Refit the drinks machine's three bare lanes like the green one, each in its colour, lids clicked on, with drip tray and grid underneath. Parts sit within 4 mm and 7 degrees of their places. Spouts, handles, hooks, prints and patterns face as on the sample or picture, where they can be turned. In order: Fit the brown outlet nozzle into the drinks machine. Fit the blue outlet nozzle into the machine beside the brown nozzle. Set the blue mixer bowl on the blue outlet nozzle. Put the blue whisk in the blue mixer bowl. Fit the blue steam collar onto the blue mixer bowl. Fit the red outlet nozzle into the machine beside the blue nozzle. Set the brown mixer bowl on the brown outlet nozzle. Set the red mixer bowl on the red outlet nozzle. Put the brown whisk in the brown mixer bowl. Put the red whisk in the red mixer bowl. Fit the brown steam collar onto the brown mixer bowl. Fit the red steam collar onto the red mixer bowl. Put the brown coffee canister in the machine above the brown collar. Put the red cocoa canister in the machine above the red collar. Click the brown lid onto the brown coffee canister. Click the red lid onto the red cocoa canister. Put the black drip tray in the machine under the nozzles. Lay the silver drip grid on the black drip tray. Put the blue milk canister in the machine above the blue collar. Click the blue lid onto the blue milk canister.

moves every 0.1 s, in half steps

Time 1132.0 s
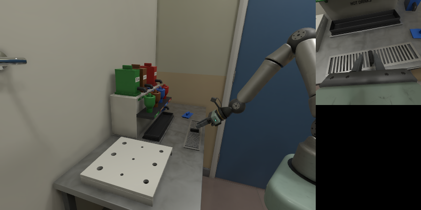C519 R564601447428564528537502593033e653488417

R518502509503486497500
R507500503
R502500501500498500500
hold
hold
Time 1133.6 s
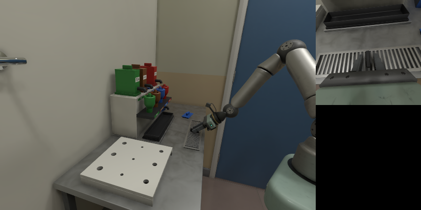C519 R559610451427564524531500595033e650497426

hold
R500500500500500500468
hold
hold
hold
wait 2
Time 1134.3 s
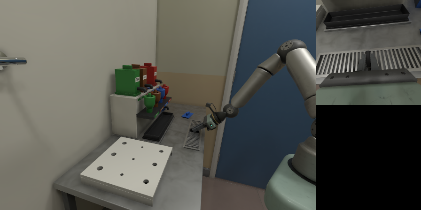C519 R559610451427564524531500595012e650497426

R498486499
R496474500
R476462506503500499500
R454458514503498497500
R430460520504498495500
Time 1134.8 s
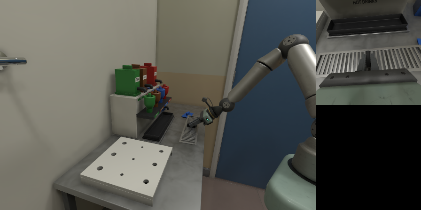C519 R553603452428565524530499595012e647492422

R413466526504498495500
R402470527502498501500
R404472527499498504500
R404476527495498502500
R403484525494498500500
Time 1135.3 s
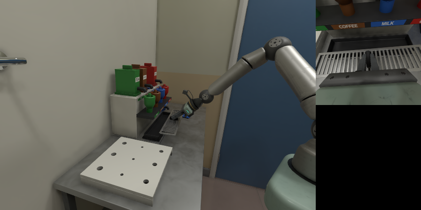C519 R528595459428566522528499596012e632495424

R411496526494502498500
R422506524496504494500
R444508517497504492500
R466506510498504495500
R487502506499502497500
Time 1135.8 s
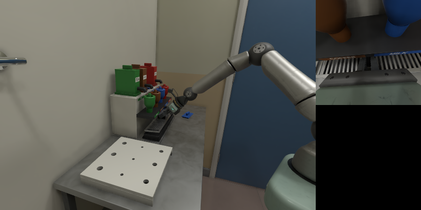C519 R509597465432570520531502595012e616501425

hold
R502498501
hold
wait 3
R500504500
R500512500
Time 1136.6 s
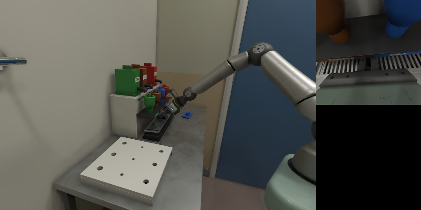C519 R509597465432571521531502595012e615501425

R502514501
R502512501
R499506502
R496502505
R497498507
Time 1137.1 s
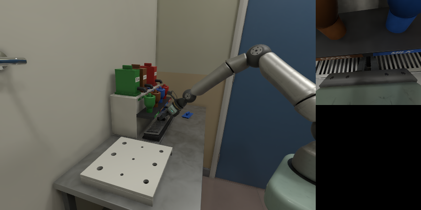C519 R508600466432571521531502595012e614503426

R497500507
R499502504502500505500
R500506500505500508500
R503508499506500511500
R503508497505500510500
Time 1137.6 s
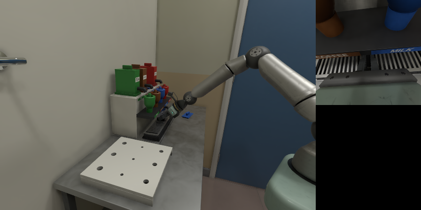C519 R508601466429566523531501595012e615505427

hold
hold
hold
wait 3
R500502500500500500514
hold
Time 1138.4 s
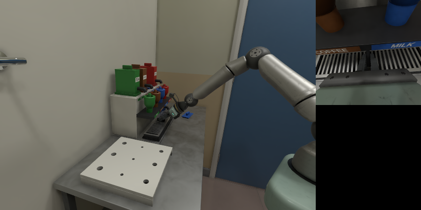C519 R508602466427564523531500595013e615505428

hold
hold
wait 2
R507488498
R516474498
R531452497
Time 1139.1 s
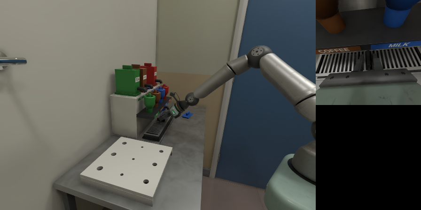C519 R510599466427564523531500595026e617503427

R545438500497500501500
R564438518493498502500
R575446540490494503500
R580450554490494505500
R577452562491496507500
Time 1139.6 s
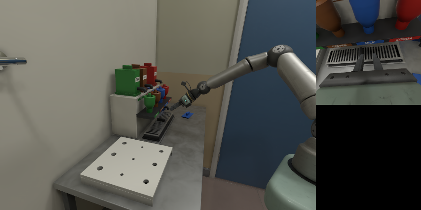C519 R527584473425564518528507596026e645503431

R566462575496500509500
R551472590500504511540
R530484601506508511540
R513496610512514513530
R502502612514516514500
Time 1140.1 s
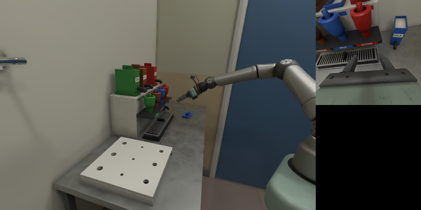C519 R539577495421557522531508595067e659519438

R498506615516516515500
R496506616518518515500
R490508614516520515500
R472510605516520515500
R453514595514522514500
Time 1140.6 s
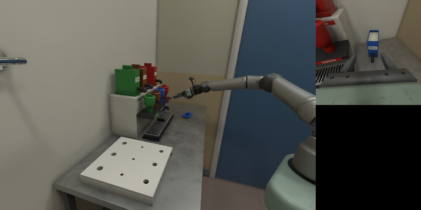C519 R538579527419542542546500589076e651537445

R433520573510522512500
R424520548506520511500
R437516525503514508500
R458508509500508504500
R480502503
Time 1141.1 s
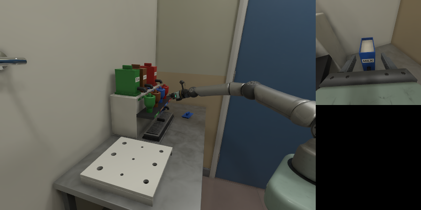C519 R522584542424531557560500580076e629546446

hold
hold
hold
hold
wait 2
R492506505500502500500
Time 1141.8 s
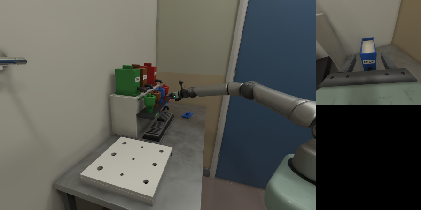C519 R521584542424531557560500580076e628546446

R483512511
R472520517500502500500
R470522523
R471520519
R482516514
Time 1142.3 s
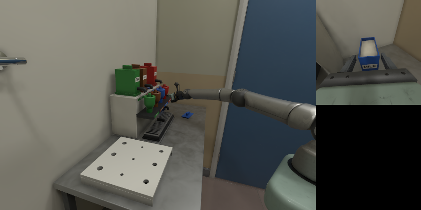C519 R514588546425531558561500579076e616556444

R493510508
hold
hold
R500498500500500500460
R500498500500500500460
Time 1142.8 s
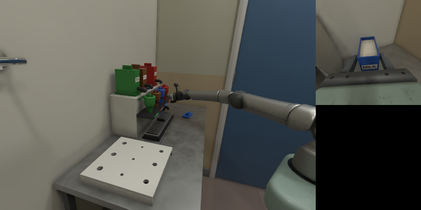C519 R513590547425531558561500579068e613559443

R500498500500500500460
R500500500500500500490
R500500500500500500490
R500500500500500500490
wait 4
R500486500
R503468499
R512436492501498503500
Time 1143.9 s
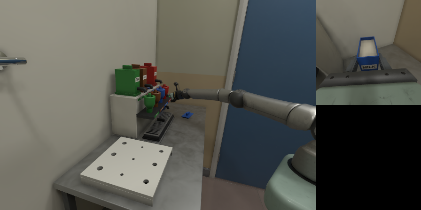C519 R513587547425532558561500579056e614556443

R526416482502496505500
R539406476502492507500
R544404470500490506500
R546402469500490506500
R547400467500490506500
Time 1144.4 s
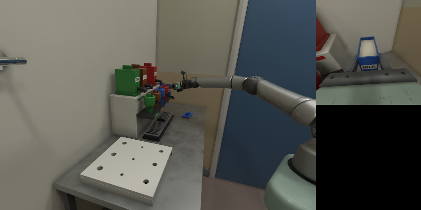C519 R522566541421529553556503583056e633537445

R547402467499488508500
R548402465501488509500
R548402465501490509500
R549402463499488508500
R546402460498488510500e561482487
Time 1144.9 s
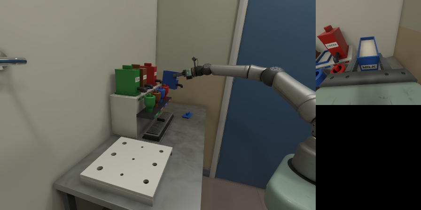C519 R536538530413525543546507588056e652526442

R542402458500488511500
R529402447500486511500
R513408434497484514500
R487428422495484513500
R462450415495484513500
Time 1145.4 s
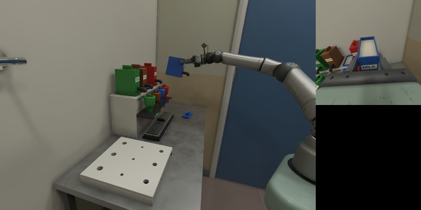C519 R542515514407518531533514593056e663520438

R443472409493484512500
R436490411494484510500
R431502413495484507500
R427510418496486505500
R418520434501492503500
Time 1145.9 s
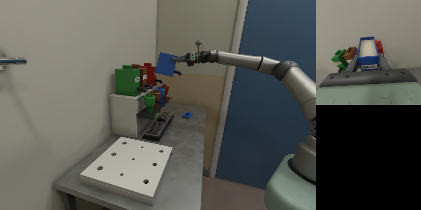C519 R524513491402513516519521596056e659519438

R408526454507498498500
R402532477514506492500
R401534494517512489500
R407536503517514489500
R418534507517512489500
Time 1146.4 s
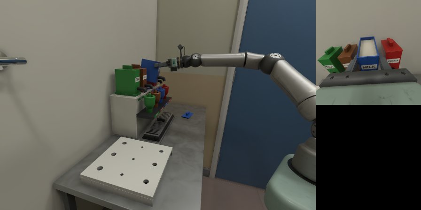C519 R497522485405518524525508596056e637510435

R441522507514510492500
R466512506508508497500
R488502504
R497498503
R502496501502500501500
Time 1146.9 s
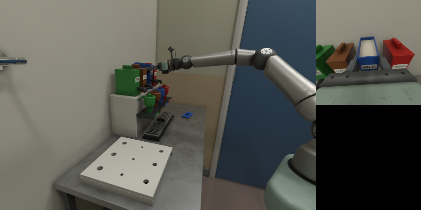C519 R488526485407521530531500595056e625506431

hold
R502498501
hold
hold
hold
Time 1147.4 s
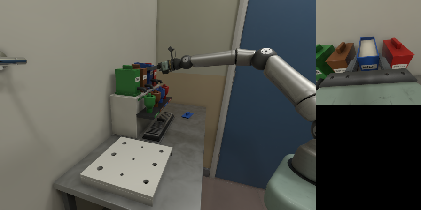C519 R488526486407521530531500595056e625506431

R499500502500500504500
R499504502
R499510502
R500512500
R500514500
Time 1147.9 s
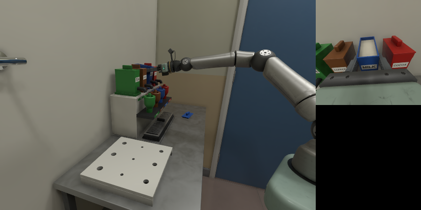C519 R488529486407520530531500595056e625508432

R500512500
R498508499498500499500
R496504500498500495500
R493502502498500493500
R490504503497500490500
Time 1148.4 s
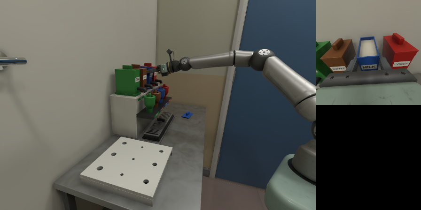C519 R487530486408524530531500595056e623507431

R490508503497500490500
R490510503497500492500
hold
hold
hold
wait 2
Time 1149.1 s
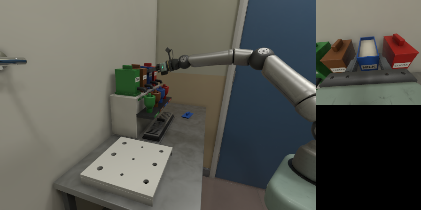C519 R486530486409528529531500595056e621506430

R493516502498500495520
hold
hold
hold
R502500501
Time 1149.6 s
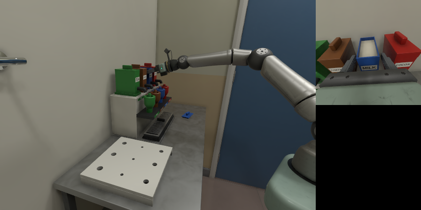C519 R485531487409530529531500595076e620506430

hold
hold
hold
R510490497
R522478493
R541468488500502500500
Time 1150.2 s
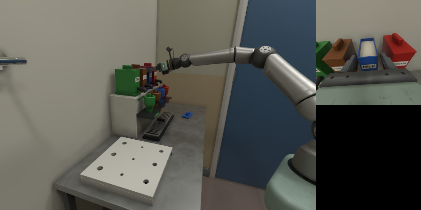C519 R489528486409530529531501595076e622504429

R555472485498506499478
R568500485498516499500
R575534488496528500500
R582556489494534500500
R588564493494538500500
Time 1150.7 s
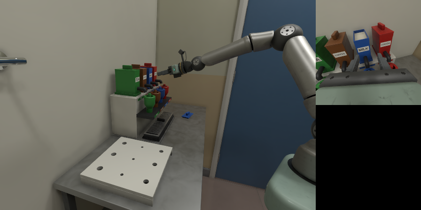C519 R509534482418531548551504586054e630485414

R587568503494538498500
R584568511493538497500
R578574519493540495500
R573578528494538493500
R565582536492538493500
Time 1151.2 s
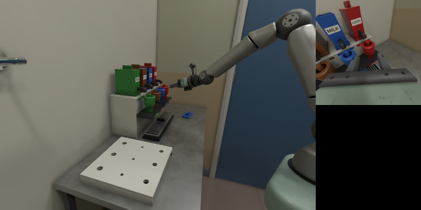C519 R532554487441537572578506562054e621476399

R564586544490538492500
R558586544490538492500
R557586548492538493500
R554584549492536493500
R553584551492536493500
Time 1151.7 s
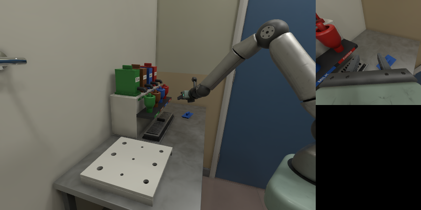C519 R548577500471546584595505530054e608484403

R552582550492538493500e449550532
R550578549492538493500
R545574550493536495500
R540566546495532496500
R530548533497524497500
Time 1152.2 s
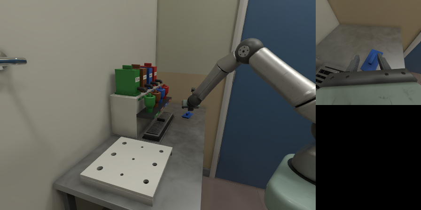C519 R561597513502552585600500498054e595499412

R518528520496516499500
R507512509
R503504503500502500500
R500500500
hold
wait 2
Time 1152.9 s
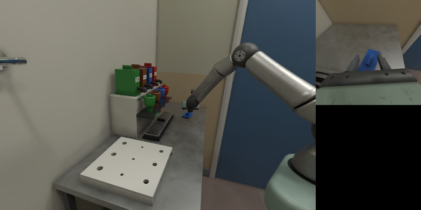C519 R562600515506553585600500492054e593503414

hold
R501510503
R504522506500498500500
R506534513
R504540517
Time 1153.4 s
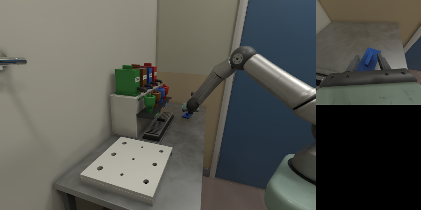C519 R563605517506553585600500493054e593506416

R502536518
R501526513
R500512506
R499504502
hold
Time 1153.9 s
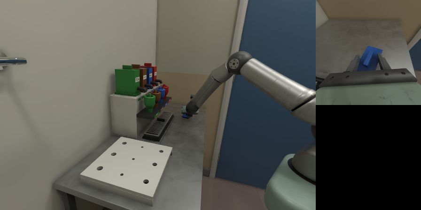C519 R563610520506553585600500493054e592511419

R500500500500500500460
R500500500500500500460
R500500500500500500460
R500500500
hold
hold
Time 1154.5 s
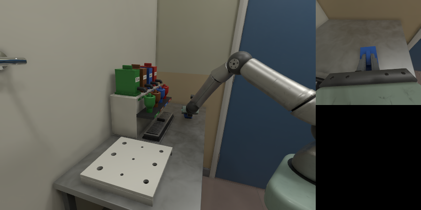C519 R563610520506553585600500493013e592511419

R500486500500498500500
R499468497500496500500
R492442488500490500500
R481424478502480501500
R472412466502472501500e543426467
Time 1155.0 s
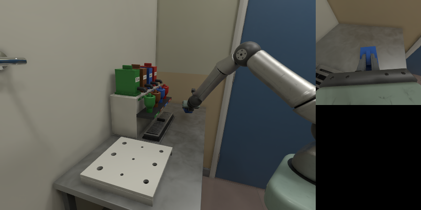C519 R560596516496552585600500505013e595502414

R466408459501466503500
R464406460503464503500
R460404459504464501500
R456404464502466501500
R455404468501468503500
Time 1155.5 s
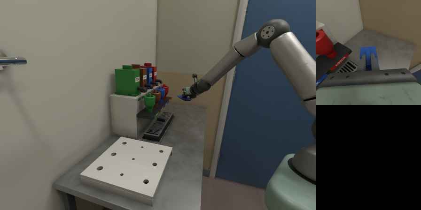C519 R549569505467550580593501537013e609483404

R450404474501472503500
R448404480502476501500
R442406484502478501500
R440408488502480501500
R439408491502482501500
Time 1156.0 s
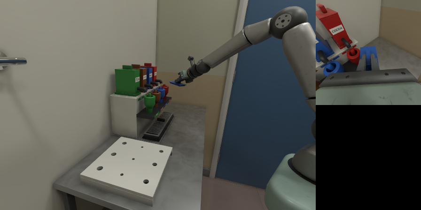C519 R536546501452549573584501555013e613476394

R437406491501484503500
R438408493501484503500
R438410493502482501500
R431416490502480501500
R421422487502476501500
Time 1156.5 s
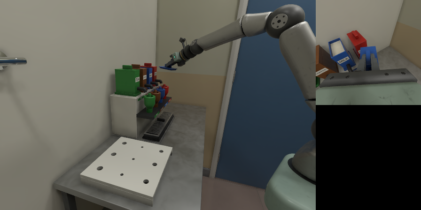C519 R516519498438548562572502570013e606476389

R411438485503472503500
R402456482503468503500e470536538
R396478479503464503500
R396498475503462503500
R407514481503464503500
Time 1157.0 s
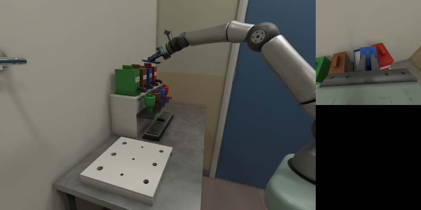C519 R491512493422545543549501587013e598487400

R415524480503468503500
R439524485501478503500
R465514491501486503500
R484504496
R494502498500498500500
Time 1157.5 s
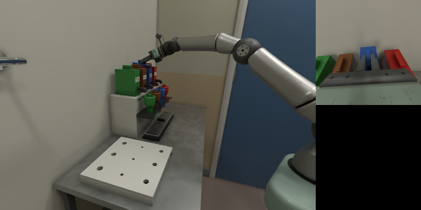C519 R477516489414543528531500595013e591499409

hold
hold
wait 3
R502504501
R504506501498498499500
R504508501
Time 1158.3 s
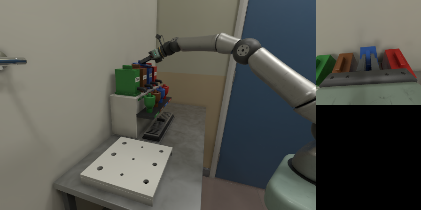C519 R477517489414544527531500595013e591499409

R502510501
R500510500
R500510500
R503508499499500497500
R507506498500500496500
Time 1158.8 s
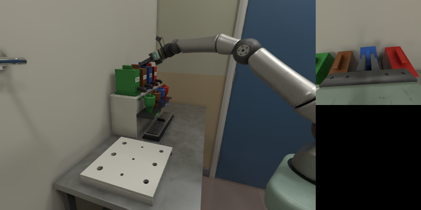C519 R478519489415544527530501595013e591499409

R504506500497500490500
R500508500496500488500
R498508499496500488500
R500506500498500493500
R500512500500500496500
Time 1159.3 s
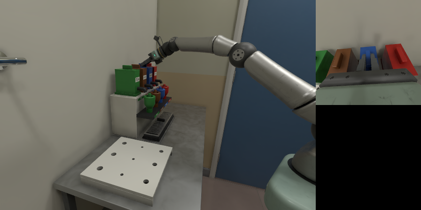C519 R478521489419552526530500595013e588503409

R503522499
R500536500
R500550500
R500560500
R500568500
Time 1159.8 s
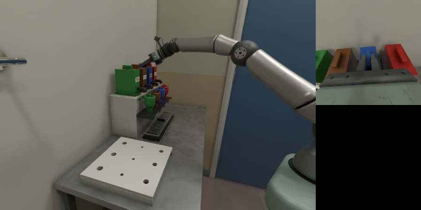C519 R478521489418550527531499595014e589501409

R500570500
R500568500
R503558499
R501546498
R503526499
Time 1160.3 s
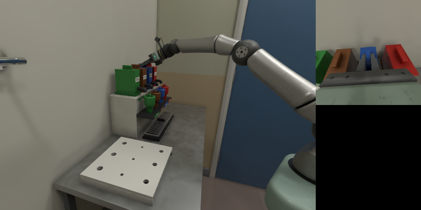C519 R478522489417548527531499595013e590501409

R503506499
R503494499
R503486499
R505484498
hold
